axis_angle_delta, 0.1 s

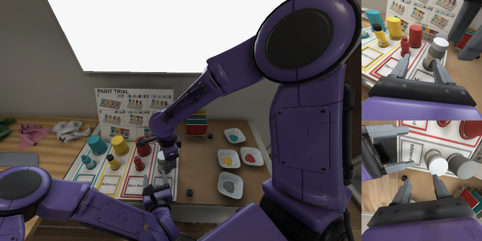R 403 -141 169, -3 -2 -100, 99 -15 -3, 56. L 389 -62 118, 92 -19 -34, -20 -98 0, 61. Base. Camera 122 -39 683, 63 -33 -70, -47 -88 0

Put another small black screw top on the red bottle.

right position: -6.2 -1.8 -1.0; rotation: -0.18 0.33 0.93 9.7
left position: 2.4 4.2 -0.3; rotation: -0.04 -0.50 0.86 7.5
base: 0.0 0.0 0.0
